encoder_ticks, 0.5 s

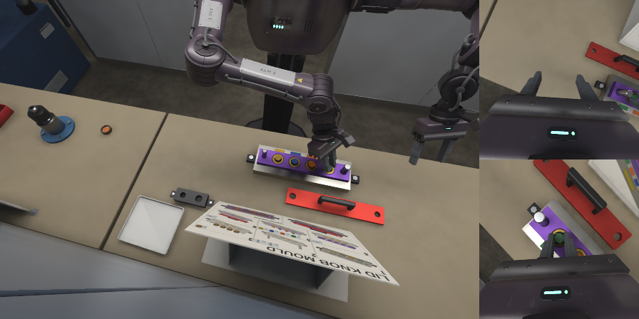R joints 85 -1 -101 90 -57 -24 -52, 443 182 63, 32 34 -88, 73 -68 0, 19. L joints 119 105 -117 127 -70 -23 -58, 421 433 142, 49 12 -87, 25 -97 0, 70. Torso joints 755. Base. Camera 825 -18 767, -45 -12 -88, -17 98 -4
3013,2035,897,3067,1399,1778,1455,19,3399,3243,717,3497,1255,1787,1392,70,755,0,0,2048

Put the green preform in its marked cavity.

3014,2039,897,3070,1400,1779,1454,12,3399,3243,717,3497,1255,1787,1392,70,755,0,0,2048
